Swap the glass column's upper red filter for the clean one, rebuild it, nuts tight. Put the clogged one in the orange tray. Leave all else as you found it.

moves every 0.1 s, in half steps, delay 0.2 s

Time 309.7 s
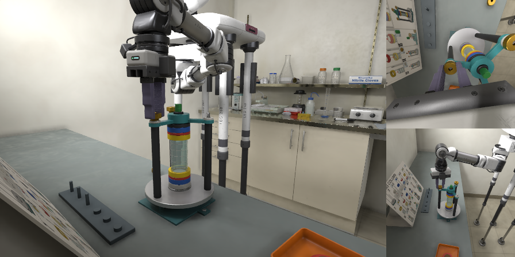C512 R485522369500600500555500584026e525483447

hold
hold
hold
hold
R500500500500508500500
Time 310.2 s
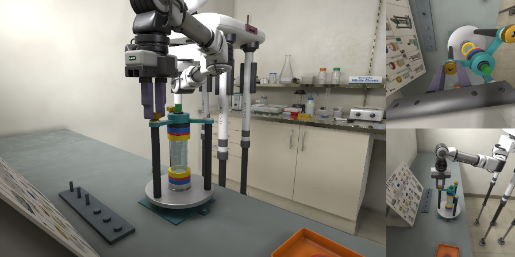C512 R484522369500600500552500586026e525482447

R500500500500520500500
R500500500500530500500
R500500500500532500500
R500500500500522500500
hold
hold
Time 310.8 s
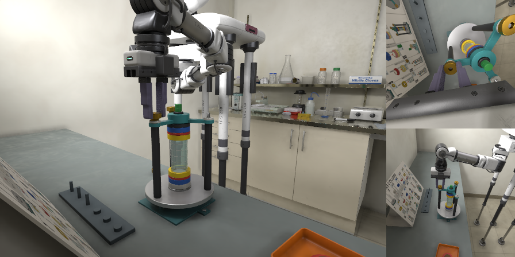C512 R484522369500600500565500576026e525483447

R500500500500504500516
hold
hold
hold
hold
hold
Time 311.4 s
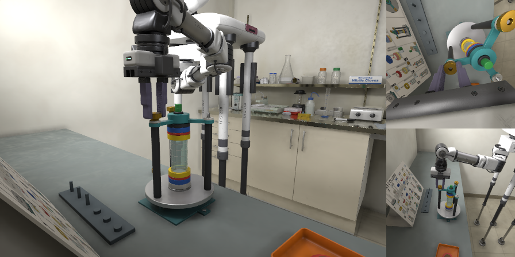C512 R484522369500600500566500575040e525483447

R500496500
R500480502500492500500
R499462506500482500504
R496452524500464500500
R490454545500450500500
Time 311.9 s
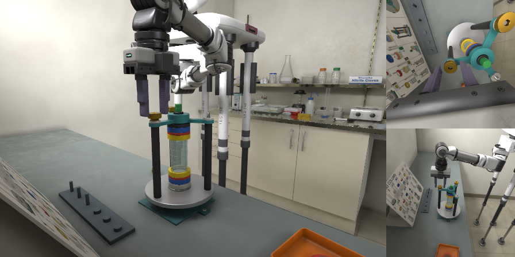C512 R484518370500600500562499578046e525481447

R485472575500442500500
R481488599500442500500
R478498613500442500500
R476500616502442500500
R476502614502440500500
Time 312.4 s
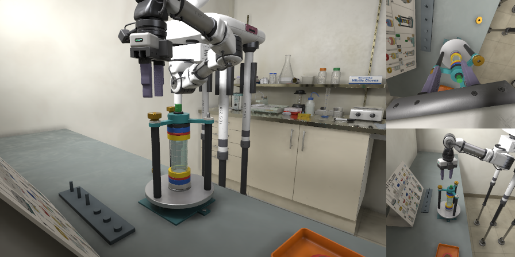C512 R480512390500600499518501598046e537475456

R477506606502440500500
R480524595502442502500
R483544581502442502500
R486570567502442500500
R487590553502440500500
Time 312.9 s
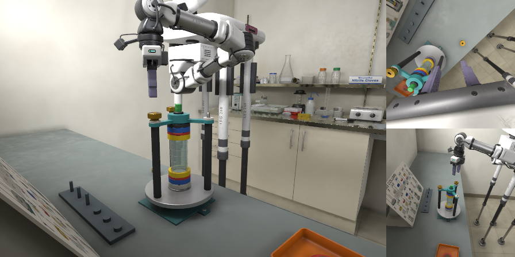C512 R475517416500600500466500594046e548472466

R490606541500440500500
R493614530500442502500
R496618522500442502500
R497618514500440502500
R497614510500442500500
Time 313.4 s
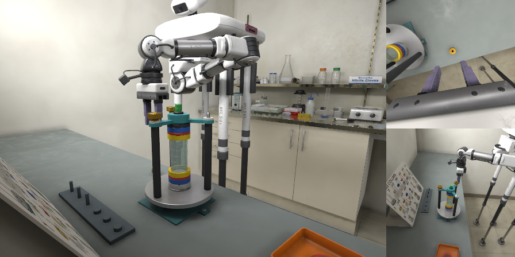C512 R472544426500600500423500564046e552477467

R497606506500442500500
R500586502500442500500
R500562500500444500500
R500532500500464500500
R500510500
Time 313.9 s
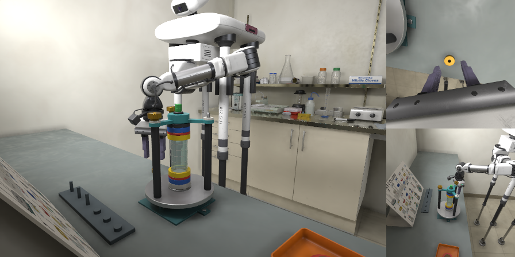C512 R472568428501600500402500518046e551485463

hold
hold
R504516500500502500500
R506532501500504502500
R506536501
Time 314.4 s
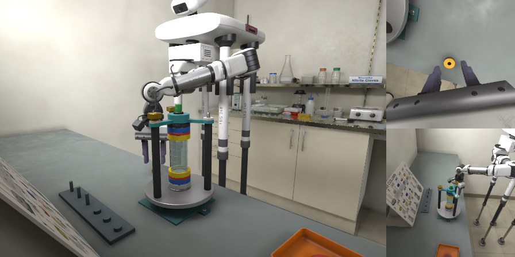C512 R472571428501600500401500512046e551486463

R502528498e504520498
R500516500e502514498
Re498506498
hold
R500500500500500500473
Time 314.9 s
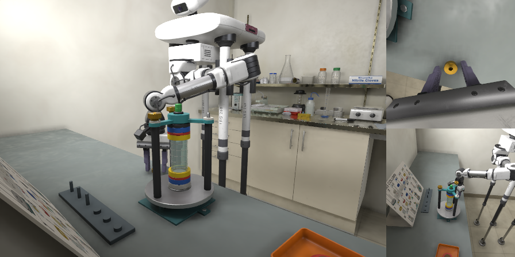C512 R473577428500600500401500514046e551490463

hold
hold
hold
hold
hold
hold
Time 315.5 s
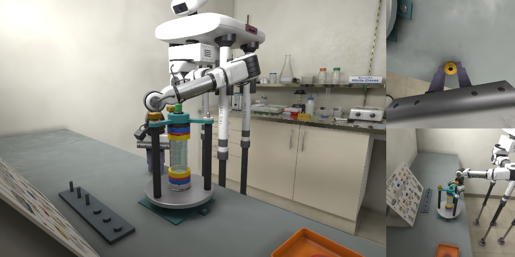C512 R473577428500600500401499513026e551490463

R500498500500500500492
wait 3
R500476500500484500500
R500448500500466500500
R502416498500450500500
R502394498500442500500
R504378496500440500500
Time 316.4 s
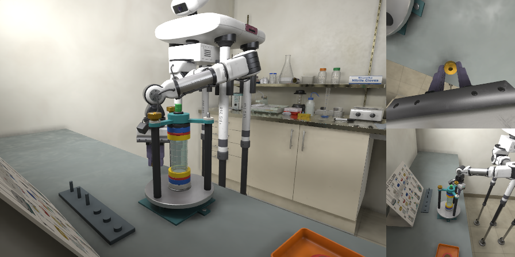C512 R473567427499600500400499492026e552484465

R506372495500440500500e504454524
R511370489502440500500e506472521
R516372483502438500500e507490513
R522376476502438500500e499480510
R527382468500440500500e498488504
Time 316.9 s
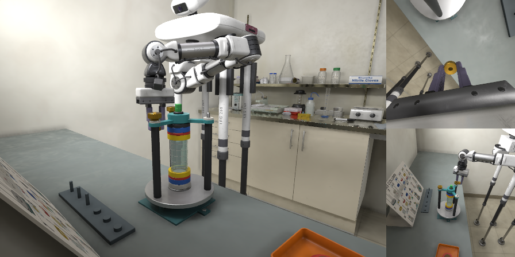C512 R475534425500600500419499441026e553473471

R536398457500440500500e494482503
R545422448500440500500e490474505
R556452435500438500500e492478503
R563476423500438500500e495510488
R574494410500440500500e494522479
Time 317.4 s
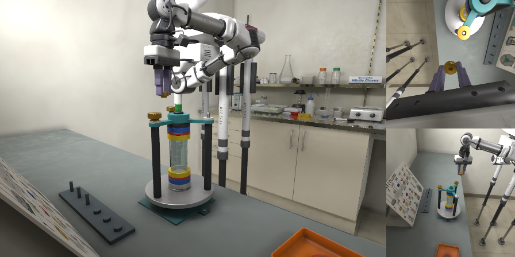C512 R485511413500600500462500407026e552467472

R581502403500440500500e486512479
R583502401500438500500e480504478
R581502403500438500500
R572512414500440498500
R558522431498442498500
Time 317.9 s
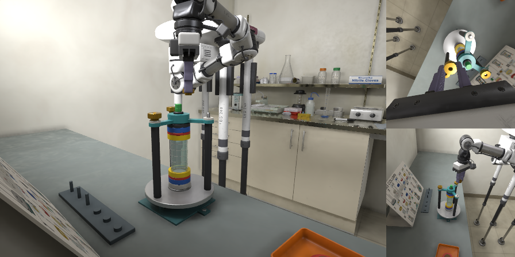C512 R506510389499600501517501401026e548471466

R534534459498452498500
R514538481498464500500
R503526494500480500500
R502510498
hold
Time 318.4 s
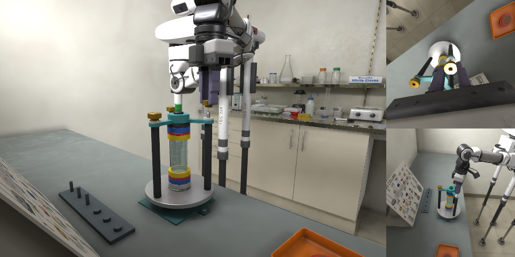C512 R514517379500600500552500415026e545473463

hold
R500500502500498500500
R500504502500488500500
R500508500500480500500
R500512500500484500500
R498512500
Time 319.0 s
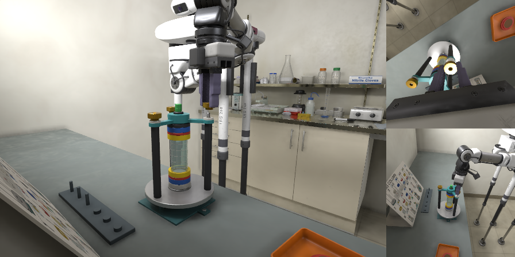C512 R514518380500600500557500418026e545473463

R500510500
R500510500
hold
hold
hold
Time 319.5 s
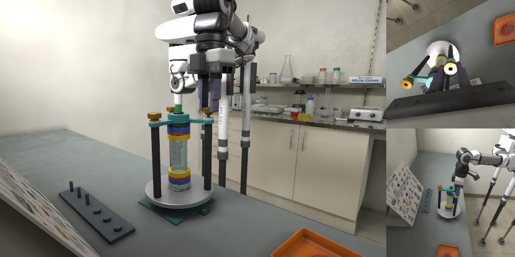C512 R514520379500600500561500421026e546474463

R502500500498546500500
R502500500498592500500
R502500500498612500500
R502500500498614500500
R502500500498616500500
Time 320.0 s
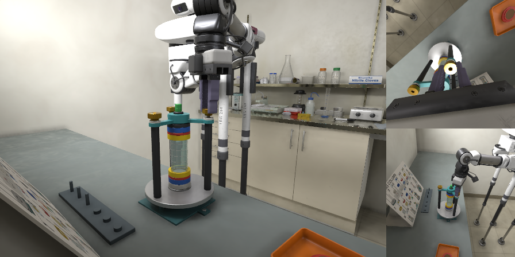C512 R514521379500600500524500403026e546476462

R502500500498616500500
R502500500498616500500
R502500500498616500500
R502500500496616500500
R502500500496614500500
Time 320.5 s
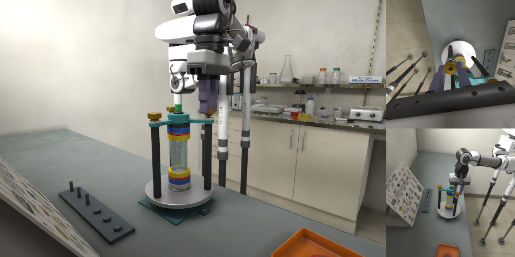C512 R514521380500600501429501429026e547479461

R502500500498614500500
R502500500500616500500
R502500500500616500500
R502500500498616500500
R502500500498616500500e502496502
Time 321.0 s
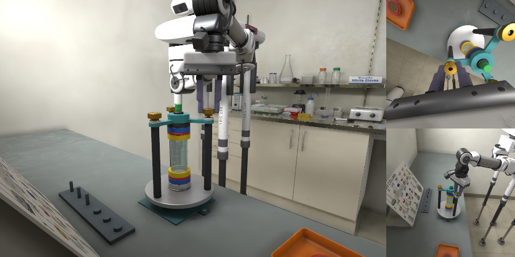C512 R514521380500600500403500525026e547482461

R502500500498616500500
R502500500498614500500
R502500500498614500500
R502500500498616500500
R502500500498616500500
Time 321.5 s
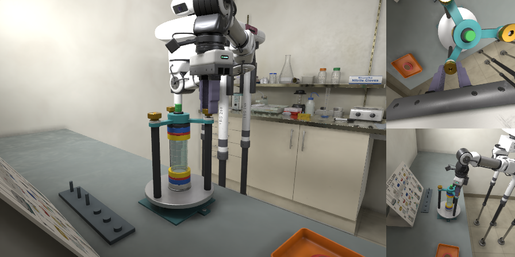C512 R514521379500600500471500596026e547483461

R502500500498616500500e502498502
R502500500498616500500e500482504
R502500500498616500500
R502500500496614500500
R502500500498614500500
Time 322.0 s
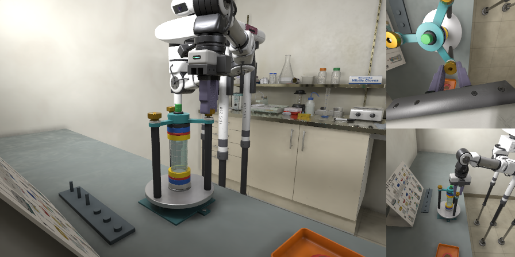C512 R514521379500600501568500573026e547482461

R502500500498608500500
R502500500498570500500
R502500500500528500500
hold
hold
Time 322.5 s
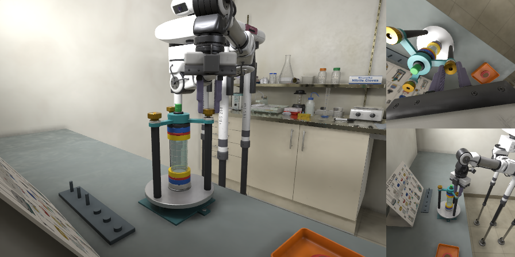C512 R514521379500600500600500500026e547483460

R502500500500498500510
R502500500500488500500
R502500500500448500500
R502500500500404500500
R502500500500380500500
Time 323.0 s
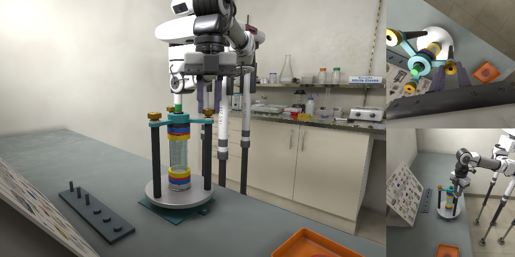C512 R514521379500600500599500513026e547483461

R500500500500374500500
R498500500500374502500
R498500500500376502500
R500500500502376502500
R500500500502376500500
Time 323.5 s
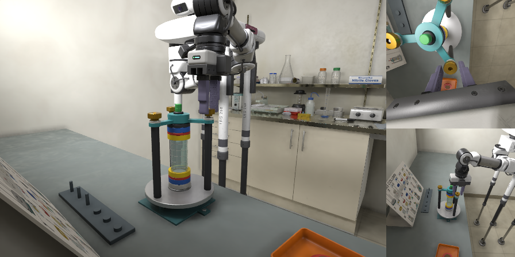C512 R514521379500600499533501594036e547480462

R500500500502376500500
R498500500500376500500
R500500500500376500500
R500500500500376500500
R500500500500376502500
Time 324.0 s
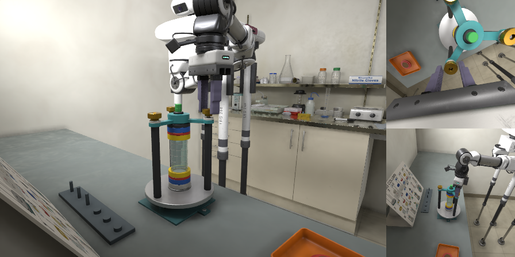C512 R514521379500600500423500564036e546477462

R500500500500376502500
R500500500500376500500
R498500500502376500500
R498500500502376500500
R500500500500376500500
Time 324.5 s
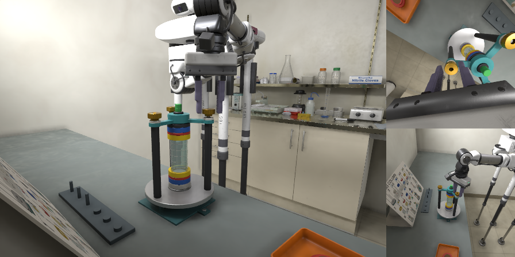C512 R514521379500600500405500469036e545472463

R500498500500376500500e499490506
R502500502500376500500e502500502
R500500500500376502500
R500500500500376502500e502500500
R500500500502376500500e500502500
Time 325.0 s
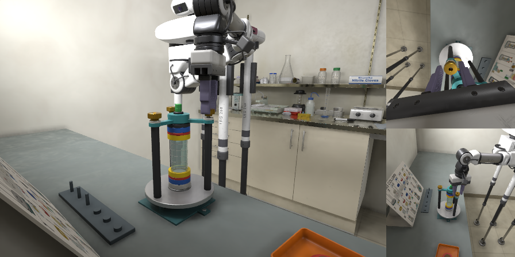C512 R514521379500600500485500401036e545470464

R500502500502384500483
R498500500500426500500
R500498500500470500500
hold
hold
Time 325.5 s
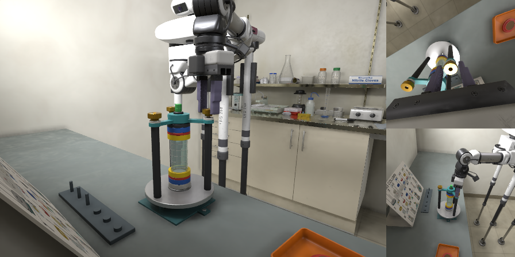C512 R514521380500600500559500419036e544469464

hold
hold
hold
R500500500500508500500
R500500500500550500500
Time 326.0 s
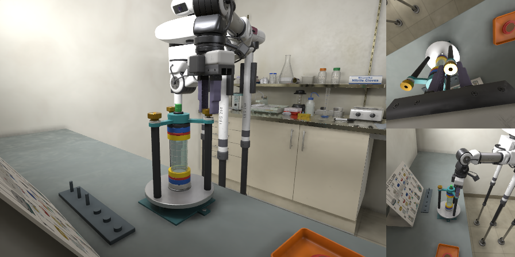C512 R514521380500600500559500419028e544469464

R500500500500596500500
R500500500498620500500
R500500500498624500500
R500500500498624500500
R500500500498624500500
